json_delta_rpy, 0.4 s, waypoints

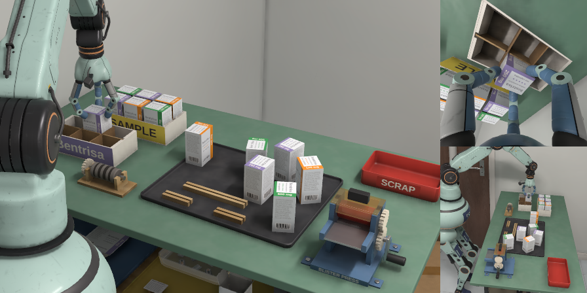R 518 288 103, 0 1 -100, -4 100 1, 49, tips 0 -32 146, 29 16 146, -29 16 146. Base. Camera -675 -732 843, 77 43 -48, 49 -87 0

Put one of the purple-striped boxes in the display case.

{"arm": {"position": {"x": 0.0, "y": 0.0, "z": -9.0}, "rotation": {"roll": 0.0, "pitch": -0.1, "yaw": 0.0}, "grip": 0.25, "thumb": {"thumb_x": 0.0, "thumb_y": 1.0, "thumb_z": 0.0}, "index": {"index_x": -1.0, "index_y": 0.0, "index_z": 0.0}, "middle": {"middle_x": 1.0, "middle_y": 0.0, "middle_z": 0.0}}, "base": {"forward": -0.2, "left": 0.0, "turn_left": 0.0}}
